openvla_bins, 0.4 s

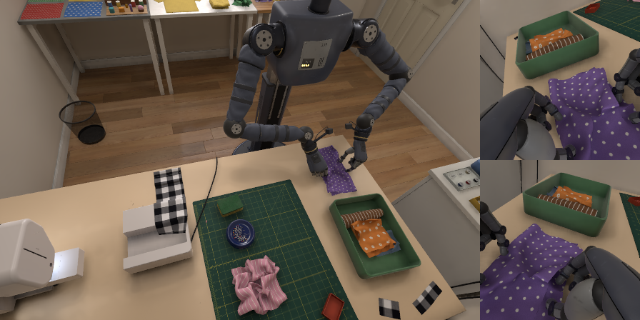R 394 53 1128, 37 44 82, 26 80 -55, 12, tips 17 27 124, 16 66 125, 6 43 72, -10 41 64, -21 39 58. L 505 26 1142, -40 61 68, -26 -79 56, 25, tips 15 -19 124, 15 -74 125, 6 -43 74, -10 -40 66, -22 -40 59. Base. Camera 1677, 8 -58 -81

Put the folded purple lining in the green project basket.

128 128 128 128 128 128 36 128 128 128 128 128 128 128 128 128 128 128 128 128 128 128 128 132 133 128 128 128 66 128 128 128 128 128 128 128 128 128 128 128 128 128 128 128 128 128 128
